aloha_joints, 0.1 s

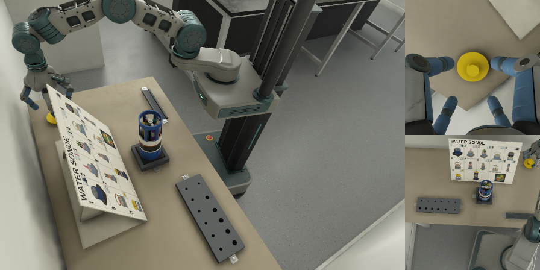R joints 16 -20 58 60 0 62 -6, 730 -14 82, 0 0 -100, 99 17 0, 88, tips 0 -53 157, 54 0 157, 0 53 157, -53 0 157. Torso joints 590. Camera 525 795 819, -32 -57 -76, -94 31 16
[0.281, -0.341, 1.019, 1.048, -0.005, 1.074, -0.104, 0.55, 0.000, -0.053, 0.157, 0.054, 0.000, 0.157, 0.000, 0.053, 0.157, -0.053, 0.000, 0.157, 0.590]

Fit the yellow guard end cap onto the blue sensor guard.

[0.281, -0.348, 1.034, 1.050, -0.005, 1.059, -0.136, 0.41, 0.000, -0.041, 0.157, 0.041, 0.000, 0.157, 0.000, 0.041, 0.157, -0.041, 0.000, 0.157, 0.590]
